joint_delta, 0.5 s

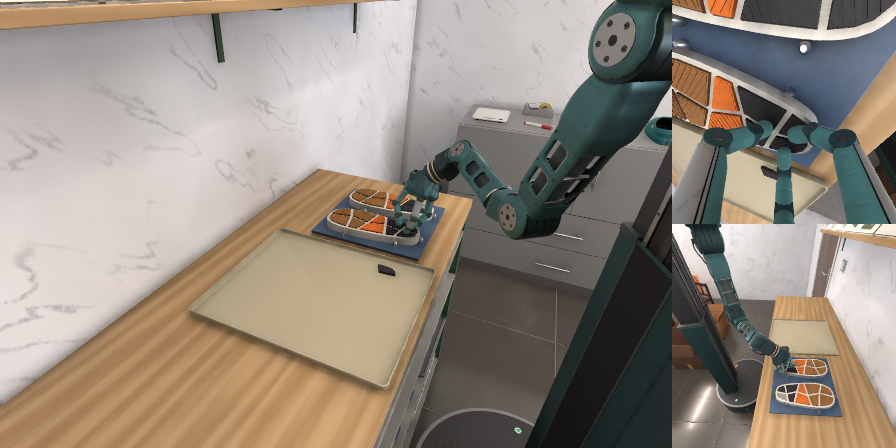R joints 72 14 88 40 -71 145, 316 -363 51, 27 15 -95, -81 56 -14, 25, tips 0 -24 152, 12 7 147, -21 12 152. Torso joints 750. Base. Camera 416 602 622, 9 -85 -51, -99 -11 1

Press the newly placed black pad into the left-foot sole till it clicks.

R446480620431428554527t500497500i527516509m497502500 B500500500
